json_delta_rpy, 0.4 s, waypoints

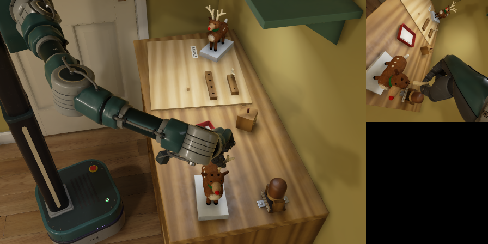R 362 -715 237, 37 -22 -90, 47 88 -2, 0, tips 15 36 124, 16 54 125, 7 45 62, -10 43 56, -22 42 51. Base. Camera -16 -1207 1028, 32 61 -72, 88 -47 0

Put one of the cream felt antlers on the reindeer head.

{"arm": {"position": {"x": 0.1, "y": -0.7, "z": -2.8}, "rotation": {"roll": -1.3, "pitch": -1.6, "yaw": 0.0}, "thumb": {"thumb_x": 0.8, "thumb_y": 7.5, "thumb_z": -2.1}, "index": {"index_x": 1.1, "index_y": -8.4, "index_z": -3.0}, "middle": {"middle_x": 0.0, "middle_y": 0.0, "middle_z": -0.1}, "ring": {"ring_x": -0.1, "ring_y": 0.3, "ring_z": -0.2}, "little": {"little_x": 0.5, "little_y": -0.2, "little_z": 0.3}}}
